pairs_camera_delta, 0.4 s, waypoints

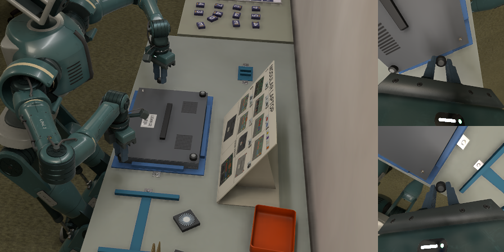R -212 90 1676, -1 77 64, 65 49 -58, 24. L -106 -177 1986, -2 77 64, -73 -45 52, 24. Base. Camera 1220, 2 -77 -64

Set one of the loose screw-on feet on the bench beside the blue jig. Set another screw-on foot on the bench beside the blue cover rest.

R: position x=-1 y=+59 z=+14 rotation rx=-0.6 ry=+29.2 rz=+24.5 grip=-3 | L: position x=+95 y=-11 z=+16 rotation rx=-0.9 ry=+35.2 rz=+29.2 grip=-3 | base forward=-1 left=+0 turn_left=+0.0
